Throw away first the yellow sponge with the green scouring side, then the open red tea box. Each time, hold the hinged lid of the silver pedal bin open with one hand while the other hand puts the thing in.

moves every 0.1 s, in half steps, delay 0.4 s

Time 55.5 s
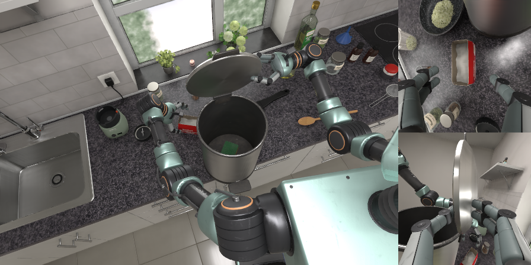C562 R532666389408485463468473591024t500478646i512520647m488519647e604687333 L461742392537590522476532408094t500556645i512445646m488445647e469689305

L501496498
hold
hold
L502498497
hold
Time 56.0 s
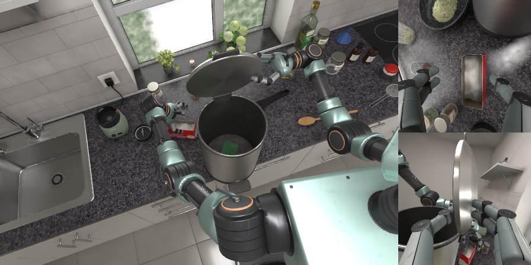C562 R532666389408485463468473591024t500478646i512520647m488519647e605687333 L461744393536591522479531407094t500556645i512445646m488445647e470689306

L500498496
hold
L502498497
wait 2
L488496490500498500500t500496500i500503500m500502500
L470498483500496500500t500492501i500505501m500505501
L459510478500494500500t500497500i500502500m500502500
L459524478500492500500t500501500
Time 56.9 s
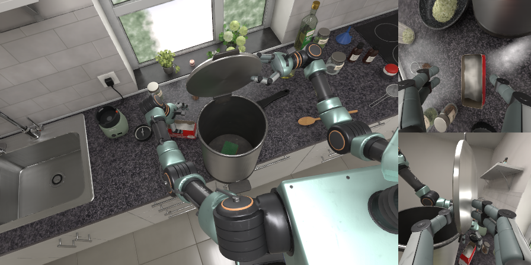C562 R532666389408485463468473591024t500478646i512520647m488519647e605687333 L461745393536591522479531407094t500556645i512445646m488445647e470689306

L480542490
L507554504i500499500
L524556511
L526548512
L519536507
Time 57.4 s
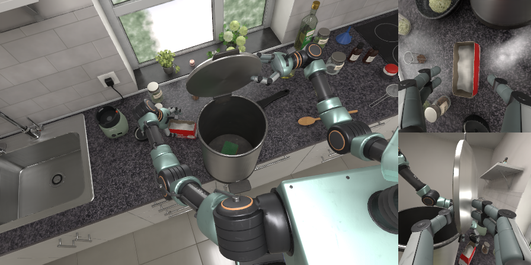C562 R532666389408485463468473591024t500478646i512520647m488519647e605687334 L452750389536590524484531406089t500553646i512448647m488448647e467688304

L511520505
L507510500
hold
hold
hold
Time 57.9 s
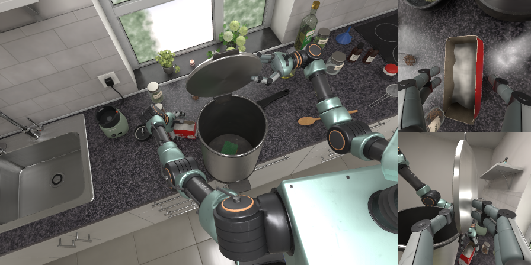C562 R532666389408485463468473591024t500478646i512520647m488519647e604687333 L456762392536590523484531406090t500554645i512447647m488447647e471687310

hold
hold
L502494497
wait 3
Lt500491500i500508500m500508500
Lt500487500i500512500m500512500
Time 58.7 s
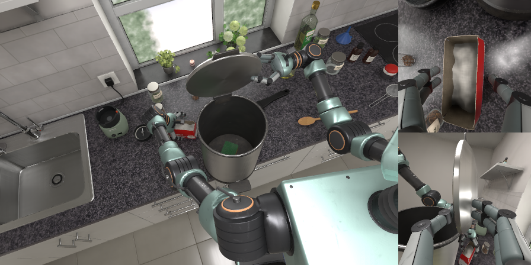C562 R532666389408485463468473591024t500478646i512520647m488519647e605687333 L457762392535591524484531406090t500554645i512447647m488447647e472687310

Li500512500m500512500
Li500511500m500511500
Lt500508500i500505500m500505500
Li500505500m500505500
Lt500503500i500502500m500501500
Lt500495500i500504500m500503500
Lt500490500i500506499m500505499
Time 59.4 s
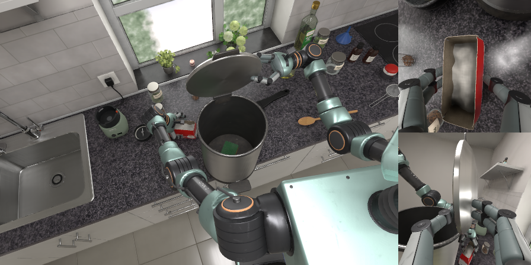C562 R532666389408485463468473591024t500478646i512520647m488519647e605687333 L457762392535591523484531406066t500543646i512460647m488461647e472687310

Lt500490499i500508499m500507499
Lt500490499i500509499m500507499
Li500509499m500507499
Li500509499m500507499
hold
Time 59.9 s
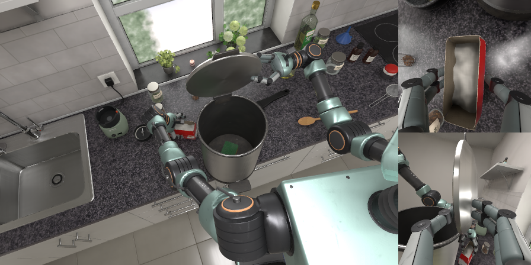C562 R532666389408485463468473591024t500478646i512520647m488519647e604687333 L457762392535591524484531406064t500545646i512463647m488465646e472687310

hold
L500480496
L500458493
L497428486501498498500
L496404476
L493394467501498498500
L493390462501498498500
L494390458
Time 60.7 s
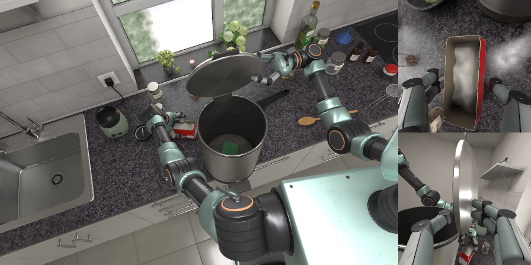C562 R532666389408485463468473591024t500478646i512520647m488519647e604687333 L456757392535591524484531406062t500544645i512464647m488466646e470689305

L496390459499498497500
L494392458
L494394458499498497500
L495392456498496499500
L496392455
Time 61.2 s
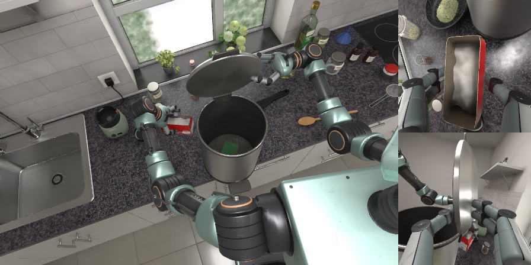C562 R532666389408485463468473591024t500478646i512520647m488519647e605687334 L454729383536590525486531406062t500544645i512464647m488466646e458688292

L499392454498498499500
L503392452
L511396453500498500500
L521400452500496500500
L538406453
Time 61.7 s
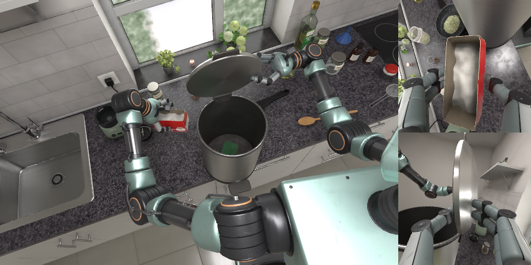C562 R532666389408485463468473591024t500478646i512520647m488519647e605687334 L453701372535590525489530405062t500544645i512464647m488466646e444675283

L553414451498498499500
L569430452499498497500
L585444457
L597466465503498495500
L607478474505496492500
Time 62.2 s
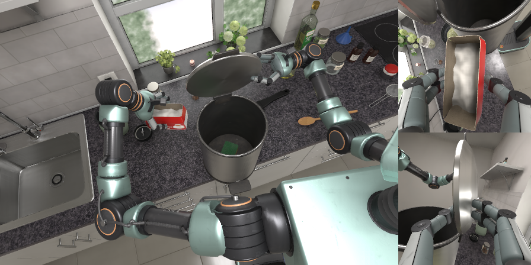C562 R532666389408485463468473591024t500478646i512520647m488519647e605687334 L459675360534590525492530405062t500544645i512464647m488466646e433657274

L612488482510496488500
L610494492514496485500
L610498499515496484500
L604502505518496483500
L587516506517496485500
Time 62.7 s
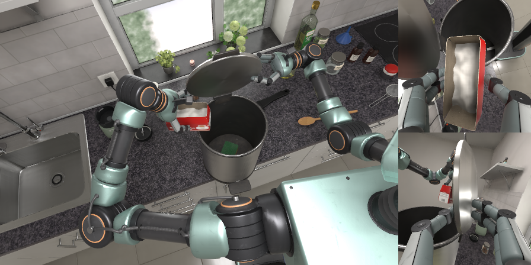C562 R532666389408485463468473591024t500478646i512520647m488519647e605687334 L483664351537588529496533406062t500544645i512464647m488466646e433655274

L561532501512496489500
L537550498507498493500
L517564496
L505570496501500498500
L502574497
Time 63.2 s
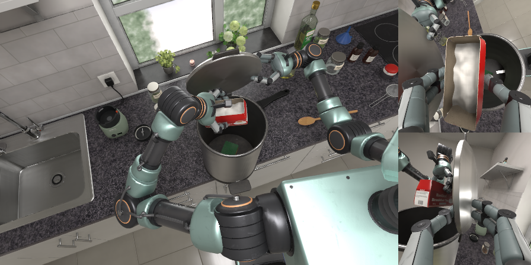C562 R532666389408485463468473591024t500478646i512520647m488519647e604687334 L509667353547577543505546411062t500544645i512464647m488466646e446678283

L502572497
L502570497
L502554497
L499536497
Rt500507498i500496499m500497499 L499516497
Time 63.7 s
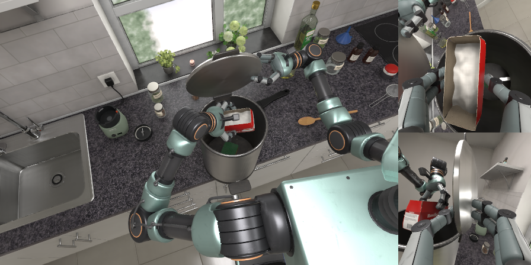C562 R532666389408485463468473591024t500478646i512520647m488519647e605687334 L512685353549575545507548412062t500545645i512465647m488466646e450687270

hold
hold
hold
Lt500495500i500504500m500503500
Lt500501500i500501500m500501500
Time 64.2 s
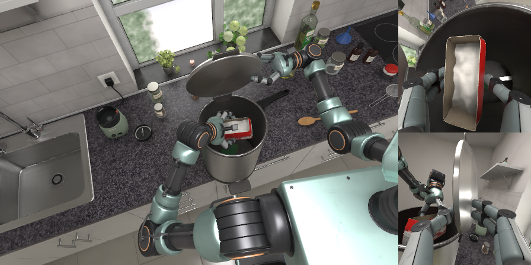C562 R532666389408485463468473591024t500478646i512520647m488519647e605687334 L512696353549575545507548412062t500545645i512465647m488466646e454691264

Lt500502500i500498500m500498500
Lt500502500i500497500m500497500
Lt500503500i500495500m500495500
Lt500507500i500488500m500486500
Lt500504500
Lt500501500
